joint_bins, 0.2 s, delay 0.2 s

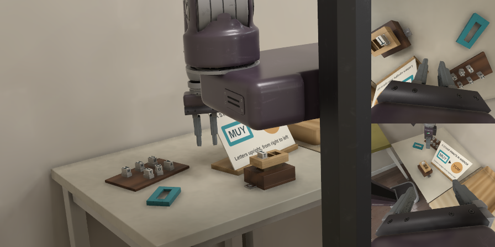R joints 57 31 5 130 53 54 -5, 306 -300 316, 36 64 -68, 93 -27 24, 94. L joints -16 52 26 83 2 20 -9, 451 73 113, -2 -1 -100, 39 92 -1, 28. Torso joints 908. Base. Camera -917 615 578, 91 -32 -27, -36 -93 -8

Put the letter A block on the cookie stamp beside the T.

128 128 128 128 128 128 128 255 141 163 110 87 129 152 74 75 128 128 128 128
